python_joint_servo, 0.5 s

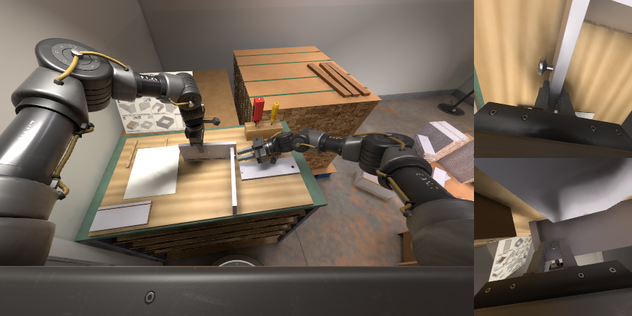R joints 69 26 -101 73 -14 36 -124, 578 -14 951, -5 92 -38, -100 -5 0, 26. L joints 101 12 -126 78 -59 18 -109, 601 161 977, 0 0 -100, -100 -6 0, 16. Torso joints 825. Base. Head 0 52. Camera 126 -1 1514, 61 0 -79, 0 -100 0
right.servo_j([1.213, 0.457, -1.770, 1.270, -0.244, 0.626, -2.173])
right.gripper.move(0.026)
left.servo_j([1.762, 0.203, -2.200, 1.354, -1.024, 0.308, -1.909])
left.gripper.move(0.016)
torso.move(0.825)
base.move(0.000, 0.000, 0.000)
head.move(0.000, 0.909)

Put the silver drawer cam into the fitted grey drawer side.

right.servo_j([1.233, 0.505, -1.757, 1.312, -0.267, 0.623, -2.131])
right.gripper.move(0.066)
left.servo_j([1.764, 0.202, -2.199, 1.356, -1.026, 0.308, -1.906])
left.gripper.move(0.000)
